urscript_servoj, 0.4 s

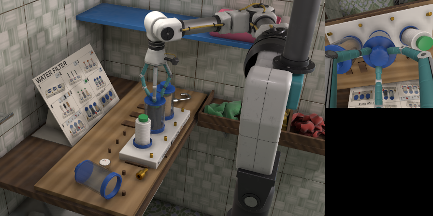R joints 70 79 -76 122 83 -88 -7, 453 -424 977, 0 -2 -100, 65 76 -2, 36, tips 0 -24 199, 22 14 199, -21 11 199. Torso joints 430. Base. Camera -26 841 1702, 29 -82 -50, -93 -36 5
servoj([1.2293, 1.3845, -1.3245, 2.1216, 1.4474, -1.5381, -0.1309])
rq_move(202)
set_thumb([0.000, -0.024, 0.199])
set_index([0.022, 0.014, 0.199])
set_middle([-0.021, 0.011, 0.199])
set_torso([0.430])
set_base([0.000, 0.000, 0.0000])

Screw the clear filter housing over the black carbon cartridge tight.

servoj([1.2366, 1.3829, -1.3310, 2.1283, 1.4510, -1.5424, 0.9137])
rq_move(223)
set_thumb([0.000, 0.003, 0.189])
set_index([-0.010, -0.007, 0.185])
set_middle([0.013, -0.008, 0.184])
set_base([0.000, 0.000, 0.0001])
